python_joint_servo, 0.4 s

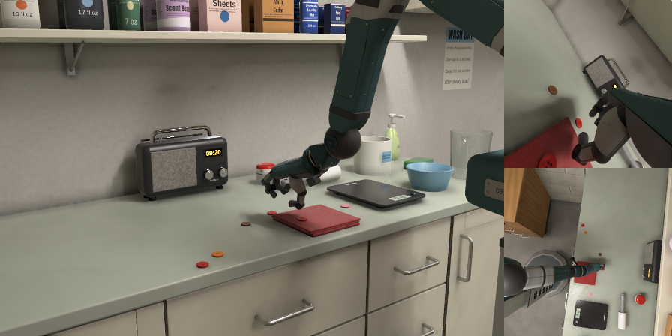R joints 81 45 120 -39 -15, 158 -551 37, -10 -32 -94, 35 -90 27, 21, tips 17 22 107, 17 73 107, 6 44 74. Torso joints 723. Camera 819 350 371, -53 -82 -22, -84 54 -2
arm.servo_j([1.406, 0.788, 2.099, -0.687, -0.257])
arm.gripper.move(0.021)
arm.move_thumb(0.017, 0.022, 0.107)
arm.move_index(0.017, 0.073, 0.107)
arm.move_middle(0.006, 0.044, 0.074)
torso.move(0.723)

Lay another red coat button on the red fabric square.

arm.servo_j([1.381, 0.804, 2.050, -0.644, -0.533])
